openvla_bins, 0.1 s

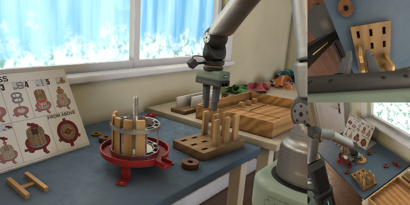R 188 11 1057, -4 97 23, -57 -21 80, 29. Base. Camera 434, 3 -97 -23

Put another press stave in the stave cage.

136 132 135 128 124 127 67 128 128 128
